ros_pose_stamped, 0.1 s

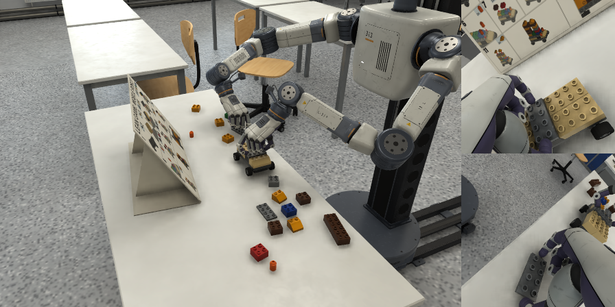R 551 -201 771, 0 0 -100, -26 97 0, 44, tips 15 6 120, 15 87 121, 6 43 74, -10 40 66, -21 39 59. L 603 46 815, 0 -4 -100, -100 1 0, 37, tips 16 -11 110, 16 -81 110, 6 -45 62, -10 -43 56, -22 -42 51. Base. Camera 1066 959 1455, -32 -78 -53, -92 39 -2
right_pose: {position: {x: 0.5507, y: -0.2007, z: 0.7708}, orientation: {x: -0.130, y: 0.992, z: 0.001, w: 0.001}}
right_gripper: {position: 0.0441}
right_thumb: {thumb_x: 0.0152, thumb_y: 0.0060, thumb_z: 0.1201}
right_index: {index_x: 0.0152, index_y: 0.0870, index_z: 0.1212}
right_middle: {middle_x: 0.0058, middle_y: 0.0432, middle_z: 0.0745}
right_ring: {ring_x: -0.0097, ring_y: 0.0403, ring_z: 0.0661}
right_little: {little_x: -0.0214, little_y: 0.0386, little_z: 0.0594}
left_pose: {position: {x: 0.6035, y: 0.0455, z: 0.8146}, orientation: {x: 0.703, y: -0.711, z: 0.015, w: 0.016}}
left_gripper: {position: 0.0368}
left_thumb: {thumb_x: 0.0162, thumb_y: -0.0113, thumb_z: 0.1098}
left_index: {index_x: 0.0159, index_y: -0.0812, index_z: 0.1102}
left_middle: {middle_x: 0.0063, middle_y: -0.0451, middle_z: 0.0623}
left_ring: {ring_x: -0.0103, ring_y: -0.0435, ring_z: 0.0560}
left_little: {little_x: -0.0224, little_y: -0.0422, little_z: 0.0512}
base: {forward: 0.0000, left: 0.0000, turn_left: 0.000}

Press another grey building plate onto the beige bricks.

right_pose: {position: {x: 0.5532, y: -0.2006, z: 0.7687}, orientation: {x: -0.130, y: 0.992, z: 0.000, w: -0.001}}
right_thumb: {thumb_x: 0.0143, thumb_y: 0.0067, thumb_z: 0.1202}
right_index: {index_x: 0.0155, index_y: 0.0870, index_z: 0.1214}
right_middle: {middle_x: 0.0058, middle_y: 0.0432, middle_z: 0.0746}
right_ring: {ring_x: -0.0098, ring_y: 0.0405, ring_z: 0.0667}
right_little: {little_x: -0.0212, little_y: 0.0386, little_z: 0.0594}
left_pose: {position: {x: 0.6032, y: 0.0476, z: 0.7947}, orientation: {x: 0.703, y: -0.711, z: 0.007, w: 0.019}}
left_gripper: {position: 0.0217}
left_thumb: {thumb_x: 0.0162, thumb_y: -0.0316, thumb_z: 0.1079}
left_index: {index_x: 0.0178, index_y: -0.0619, index_z: 0.1067}
left_middle: {middle_x: 0.0062, middle_y: -0.0451, middle_z: 0.0622}
left_ring: {ring_x: -0.0104, ring_y: -0.0437, ring_z: 0.0558}
left_little: {little_x: -0.0219, little_y: -0.0417, little_z: 0.0516}
base: {forward: -0.0002, left: 0.0000, turn_left: 0.000}
